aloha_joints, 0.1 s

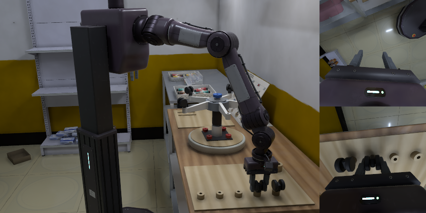R joints 51 83 -147 59 9 28 -125, 108 -692 46, 3 3 -100, -71 71 0, 37. L joints 104 55 -128 78 -65 13 -135, 520 416 252, 0 0 -100, -93 -37 0, 59. Torso joints 852. Base. Camera -869 -1112 693, 70 65 -30, 68 -74 -3
[1.814, 0.960, -2.233, 1.363, -1.141, 0.225, -2.353, 0.54, 0.895, 1.442, -2.572, 1.034, 0.160, 0.480, -2.174, 0.34, 0.852, 0.000, 0.000, 0.000]

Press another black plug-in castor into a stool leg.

[1.810, 0.960, -2.233, 1.364, -1.135, 0.223, -2.352, 0.54, 1.095, 1.597, -2.531, 1.137, -0.111, 0.479, -2.418, 0.00, 0.855, 0.000, 0.000, 0.000]
